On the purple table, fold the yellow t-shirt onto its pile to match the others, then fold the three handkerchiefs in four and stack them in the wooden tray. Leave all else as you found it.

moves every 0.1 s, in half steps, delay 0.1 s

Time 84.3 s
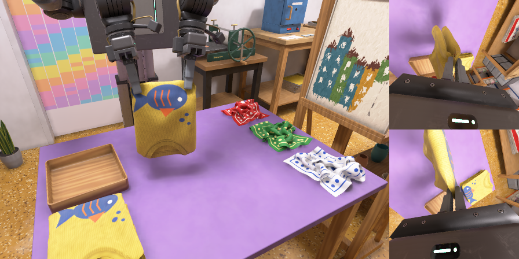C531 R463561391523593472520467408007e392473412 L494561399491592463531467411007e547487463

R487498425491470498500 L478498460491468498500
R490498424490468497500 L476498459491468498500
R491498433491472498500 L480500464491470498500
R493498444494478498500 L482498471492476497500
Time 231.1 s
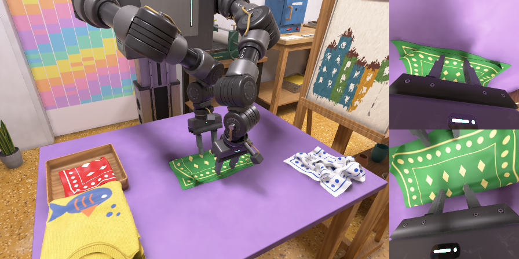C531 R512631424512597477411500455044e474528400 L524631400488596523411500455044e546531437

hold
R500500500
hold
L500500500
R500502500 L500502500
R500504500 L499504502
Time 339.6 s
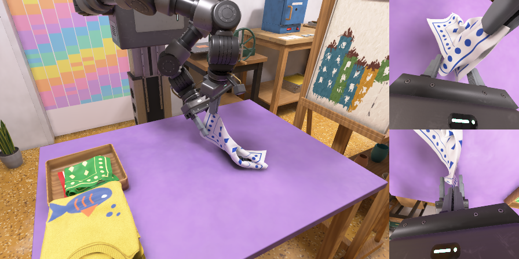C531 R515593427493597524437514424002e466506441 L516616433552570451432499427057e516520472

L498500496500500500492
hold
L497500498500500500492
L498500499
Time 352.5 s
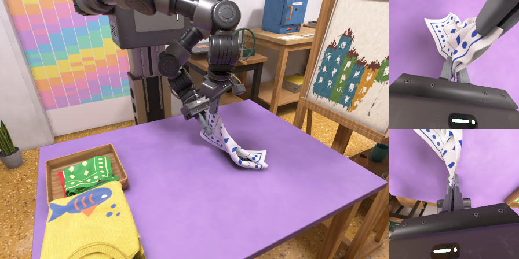C531 R515593427493597524437514424002e466505441 L515616432552570451432500427013e517522472

hold
L500500500500500500496
L500500500500500500497
hold
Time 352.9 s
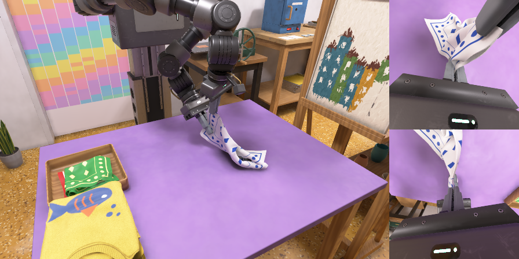C531 R515593427493597524437514424002e466505441 L515616432552570451432500427003e517522472

hold
L500500500500500500497
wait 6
R502496501500502503500 L498494506500504500500
R500492503500504503500 L496488512500510500500
R502488504500506503500 L492482517500516500500
R502484504502506504500 L493478520502520501500
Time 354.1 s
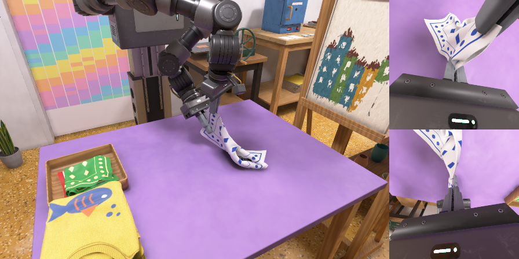C531 R515592427492597524436513425002e467505442 L515615433550570450429500429003e518520472

R502480507504508505500 L489474524502528501500
R504476508504510505500 L490468530502532501500
R504474508504512505500 L490466533502534501500e528454504
R504472505504512505500 L491466531502534501500e531452506
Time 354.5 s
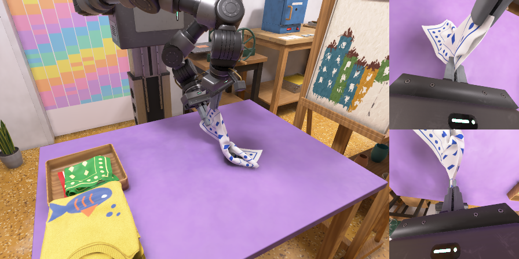C531 R515589429491596527431513429002e469504444 L513610437540571442418500443003e523513472

R502470504504512505500e507484508 L492466527503536500500
R502472504503512502500e496478505 L495468526504536501500
R500472503503512500500e483472487 L499466524506536502500
R502472501504512495500 L502466527507536500500e598474527
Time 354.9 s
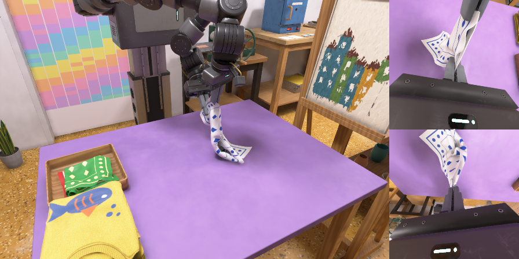C531 R516584431490595531425513435002e470502446 L512602442524572435406501465003e531504474

R500472503505514491500 L509466527507534500500e619490539
R500472503503516490500 L514466528507534500500e629494551
R500472503503516490500 L518464529507536500500e628488563
R499472502502514491500 L521462531507536500500
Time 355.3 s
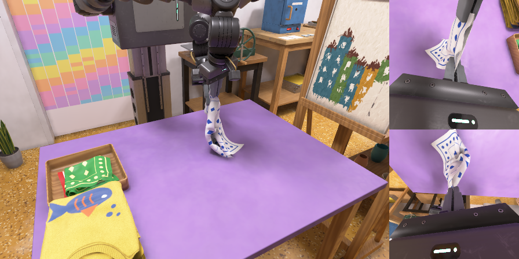C531 R516579433497593535420519443002e462498439 L514594447509575435401502489003e553499482

R498474503502514491500 L524462534507536500500
R498474503503514490500 L524464534507536500500
R497474500502516491500 L524466531507536500500
R495474496502516491500 L525464529507536500500
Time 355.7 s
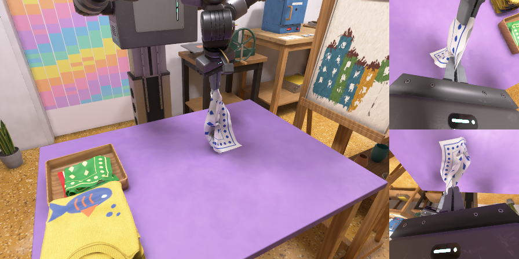C531 R516574437507592539417527452002e453497431 L518586452493579439401502513003e577497497

R492476497500516493500 L525466527507536500500
R491476495500516493500 L523466525508536499500
R491476495495516494500 L523466523508536496500
R489478494491518495500 L525466519508536496500e530476556
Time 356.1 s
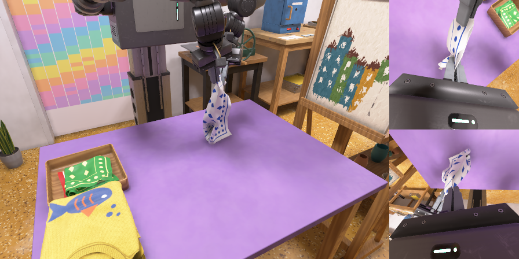C531 R516569439517589542414534462002e444498425 L523579455479582446407501537003e590495513

R488478496490518497500 L528466516506536495500e524472551
R487478497490518497500 L529464515508534493500
R487480497490518497500 L530466513508534493500
R487480497488520499500 L533464510508534493500
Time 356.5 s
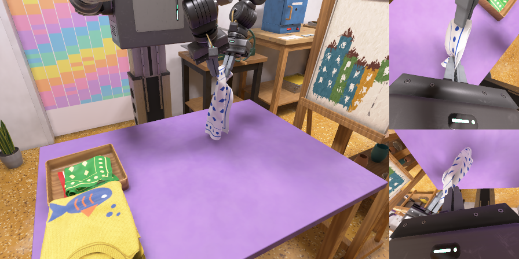C531 R516565442526590537412537470002e436498422 L526572456470585457419502559003e593489521

R486482499488518499500 L532464507508534493500
R483482499488518499500 L531466506508534493500
R482486501490518500500 L529468505506534495500
R480486500490518500500 L529468502506534495500
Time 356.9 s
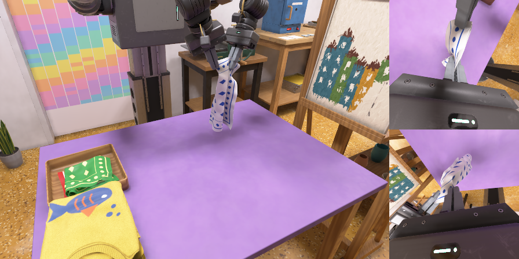C531 R516560445534589529411541479002e431498420 L530565457465588469436502577003e593484523

R480490503489518501500 L527468501508532493500
R480490503489518501500 L525470497506532492500
R479492504489518504500 L522472494505532494500
R481494505490518507500 L522474494504532495500
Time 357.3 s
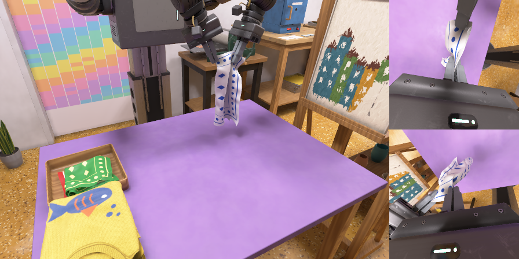C531 R516556447542589520411544489002e428497419 L532560456463591482457501590003e589479521

R481496508488518509500 L520474493501534496500
R483496509490516507500e509468512 L520474493501534496500
R481496511490516507500e510462513 L520476490501534496500e471470485
R481498511491516508500e513460515 L519476489501532496500e469470484
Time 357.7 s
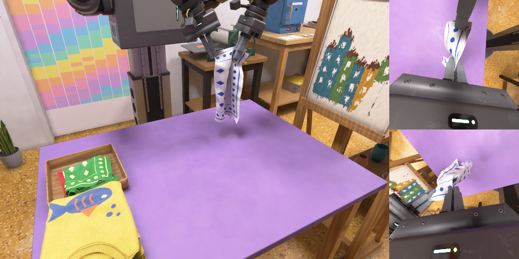C531 R516553450544589509411545498002e429492420 L534556454463593492481500598003e584475517

R481500511491516508500e515462517 L517478488501528496500e471472485
R483504509491512508500e513468515 L519482489500522497500
R483506509494508508500e512474514 L519484489500516497500
R482506507497506510500 L519486492500512497500
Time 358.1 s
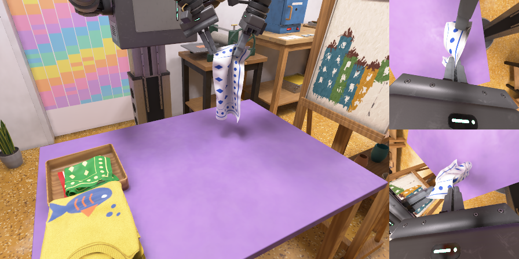C531 R515551452545589499411545506002e431486423 L534553452465594501502500600003e578470512

hold
L516490495500500500500
hold
R483512502
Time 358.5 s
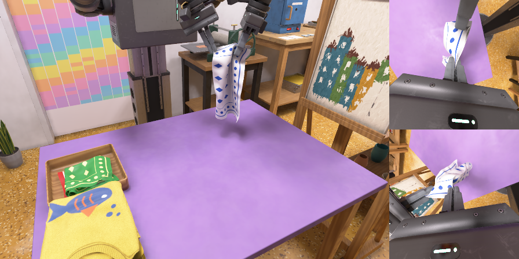C531 R515550453545589496411545508002e432483424 L534553452466594503509500600003e576469511

hold
hold
hold
hold
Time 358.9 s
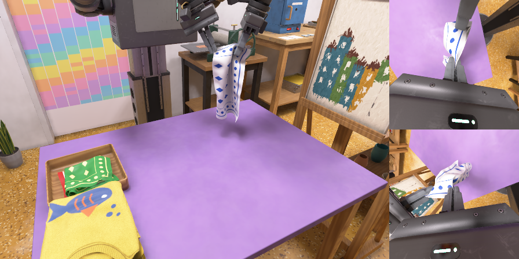C531 R515550453545589496411545508002e432483424 L534553452466594503509500600003e576469511

hold
hold
hold
hold
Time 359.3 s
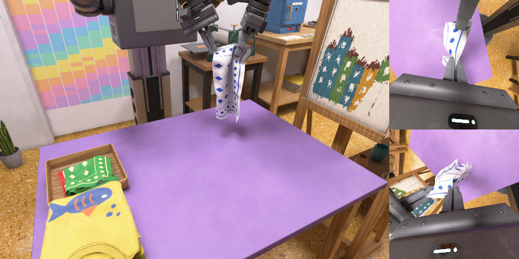C531 R515550453545589496411545508002e432483424 L534553452466594503509500600003e576469511

hold
hold
hold
hold
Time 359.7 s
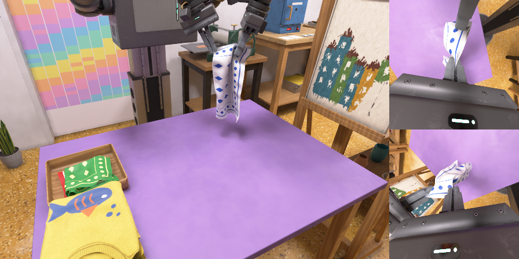C531 R515550453545589496411545508002e432483424 L534553452466594503509500600003e576469511

R486510502 L514492495
R492508501 L508494496
R494506501 L504496498
R499504502 L501496498
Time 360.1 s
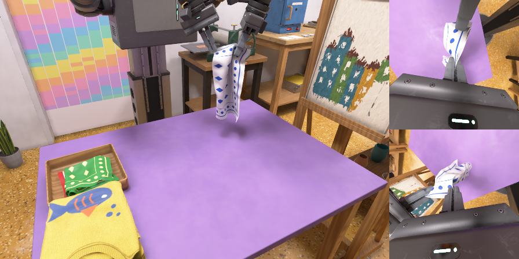C531 R516550453544590496411544508002e433483425 L534553452466594503508500600003e576469511

R499502502
hold
L502498497
hold
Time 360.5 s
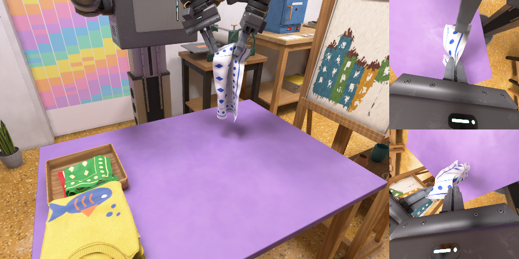C531 R516550453542591497410542507002e434483425 L533552452466594503508500600003e576469511

hold
hold
hold
hold
